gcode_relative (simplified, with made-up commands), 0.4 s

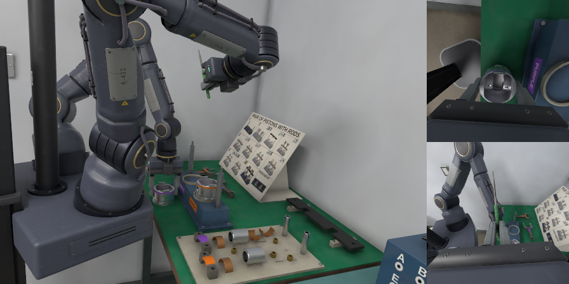R 303 -201 416, 23 87 -44, 97 -25 0, 7. L 339 -2 29, 0 0 -100, 91 -42 0, 72. Base. Camera -284 -789 484, 71 66 -25, 70 -71 10

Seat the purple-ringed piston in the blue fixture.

T1 G91 G1 X-0.3 Y0.0 Z0.1 A0.0 B0.0 C0.0 S0.0
T2 G91 G1 X5.2 Y-1.5 Z47.2 A0.1 B0.2 C0.0 S62.6
